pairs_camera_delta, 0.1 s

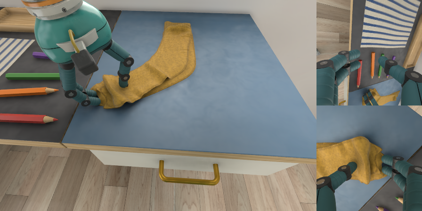R -98 -33 297, 10 54 84, -86 47 -20, 45, tips 0 -31 146, 12 30 146, -12 31 147. L -383 -25 160, -2 14 99, -3 -99 14, 32, tips 0 25 145, 12 -24 146, -12 -24 146. Base. Head -17 54. Camera 1021, 0 -59 -81

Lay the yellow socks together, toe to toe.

R: position x=+3 y=-1 z=+2 rotation rx=+0.1 ry=+0.1 rz=-0.1 grip=-9 thumb thumb_x=+0 thumb_y=+5 thumb_z=+0 index index_x=+0 index_y=-5 index_z=+1 middle middle_x=+0 middle_y=-5 middle_z=+0 | L: position x=+0 y=+0 z=+0 thumb thumb_x=+0 thumb_y=+0 thumb_z=+0 index index_x=+0 index_y=+0 index_z=+0 middle middle_x=+0 middle_y=+0 middle_z=+0
